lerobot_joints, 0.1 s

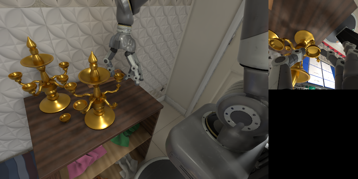R joints -7 14 3 112 -7 72 127, 490 128 238, -14 19 -97, -82 -58 0, 42, tips 0 -35 175, 30 98 175, 0 31 178, -30 94 176. Torso joints 736. Base. Camera 57 399 571, 59 -50 -63, -59 -80 8
{"j1.pos": -6.5, "j2.pos": 14.4, "j3.pos": 3.0, "j4.pos": 111.8, "j5.pos": -6.7, "j6.pos": 71.6, "j7.pos": 127.3, "grip.pos": 28, "thumb_x.pos": 0.0, "thumb_y.pos": -34.9, "thumb_z.pos": 175.5, "index_x.pos": 30.3, "index_y.pos": 98.0, "index_z.pos": 175.4, "middle_x.pos": 0.0, "middle_y.pos": 30.7, "middle_z.pos": 177.5, "ring_x.pos": -30.3, "ring_y.pos": 94.0, "ring_z.pos": 175.9, "t1.pos": 735.9, "forward.pos": 0.0, "left.pos": 0.0, "turn_left.pos": 0.0}

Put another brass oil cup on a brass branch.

{"j1.pos": -6.6, "j2.pos": 14.4, "j3.pos": 3.0, "j4.pos": 112.0, "j5.pos": -6.6, "j6.pos": 71.1, "j7.pos": 127.4, "grip.pos": 18, "thumb_x.pos": 0.0, "thumb_y.pos": -19.8, "thumb_z.pos": 171.7, "index_x.pos": 30.3, "index_y.pos": 98.3, "index_z.pos": 175.3, "middle_x.pos": 0.0, "middle_y.pos": 9.5, "middle_z.pos": 170.7, "ring_x.pos": -30.3, "ring_y.pos": 94.0, "ring_z.pos": 175.8, "t1.pos": 735.9, "forward.pos": 0.1, "left.pos": 0.0, "turn_left.pos": 0.0}
